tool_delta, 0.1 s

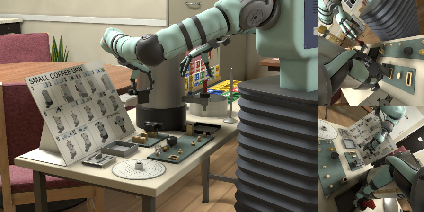R 135 317 1758, 0 100 0, -100 0 2, 81, tips 13 -10 103, 18 89 104, 3 90 105. L -60 365 1709, 0 100 -1, -91 0 -42, 35, tips 13 -15 104, 20 -62 105, 5 -62 105. Base. Camera 548, 0 24 97, 100 0 0

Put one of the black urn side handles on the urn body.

R500500500t500500500i500500500 L490494475501499468485t501482496i499509498m500508497 B500500500
